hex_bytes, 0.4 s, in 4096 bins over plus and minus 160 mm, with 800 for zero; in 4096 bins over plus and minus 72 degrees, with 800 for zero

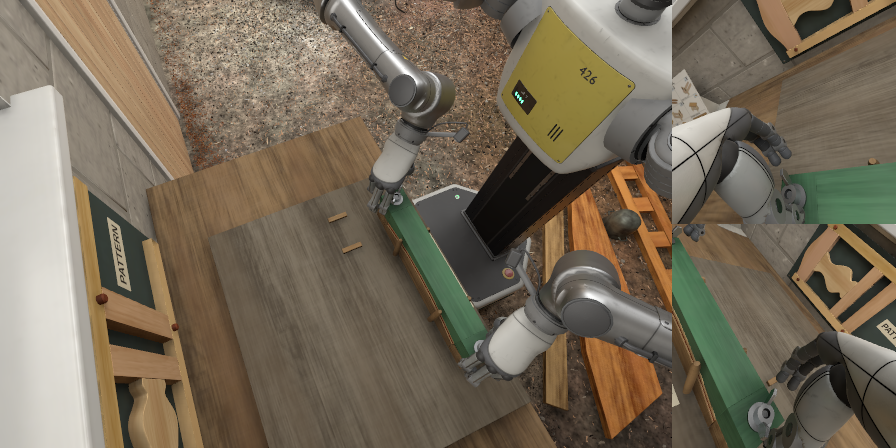R 113 685 392, 0 100 0, -61 0 -80, 55, tips 13 14 134, 26 85 135, 6 85 135, -11 43 71. L 258 685 67, 0 100 0, 66 0 75, 55, tips 13 -14 134, 26 -85 135, 7 -86 135, -11 -44 71. Base. Camera 835, -1 90 43, 100 1 0

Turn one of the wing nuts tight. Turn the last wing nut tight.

94D8497FC80080080075C8018107F48008008008008008008008008007037247FF8008008007598048007F2800800800800800800800800800800800800
